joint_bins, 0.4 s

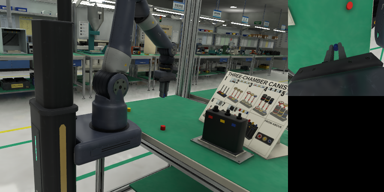R joints -4 16 109 0 55 -86, 389 26 135, 0 1 -100, -100 0 0, 16. Torso joints 464. Base. Camera -428 -757 413, 64 73 -25, 76 -64 7

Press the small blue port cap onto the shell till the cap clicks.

182 116 116 128 151 74 18 128 128 128 128
